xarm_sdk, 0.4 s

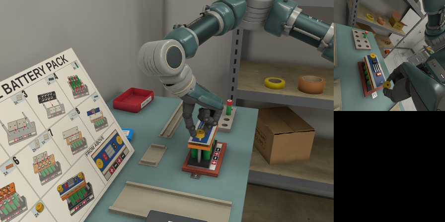R 447 -25 123, 0 -1 -100, -73 -68 0, 8, tips 16 31 124, 16 62 126, 7 45 62, -10 43 56, -22 42 51. Base. Camera 289 666 517, 30 -85 -44, -94 -33 0
arm.set_servo_cartesian([447.4, -24.8, 122.5, 179.9, -0.5, -47.2])
arm.set_gripper_position(70)
arm.move_thumb(15.6, 30.7, 124.3)
arm.move_index(16.3, 62.0, 125.7)
arm.move_middle(6.7, 45.2, 62.2)
arm.move_ring(-10.5, 43.3, 55.5)
arm.move_little(-22.1, 41.8, 51.1)
base.move(0.0, 0.0, 0.0)

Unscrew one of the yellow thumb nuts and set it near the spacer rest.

arm.set_servo_cartesian([438.2, 27.4, 102.2, 179.9, -0.4, -84.5])
arm.set_gripper_position(0)
arm.move_thumb(17.0, 44.8, 120.2)
arm.move_index(18.3, 47.2, 120.4)
arm.move_ring(-10.7, 43.6, 55.2)
arm.move_little(-21.7, 41.8, 51.3)
base.move(0.0, -0.1, 0.0)
